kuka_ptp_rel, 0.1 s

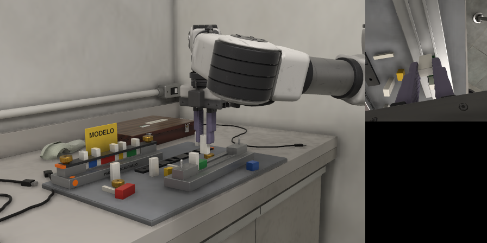R joints -81 95 79 124 -100 -96 37, 612 125 105, 1 0 -100, -99 -16 -1, 19. Torso joints 663. Camera -52 834 317, 71 -68 -18, -69 -72 -2

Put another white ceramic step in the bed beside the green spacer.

PTP_REL {A1 -0.09, A2 -0.01, A3 -0.19, A4 0.05, A5 -0.11, A6 -0.15, A7 0.02}
GRIP(10.3)
SET_torso({t1 -1.4})
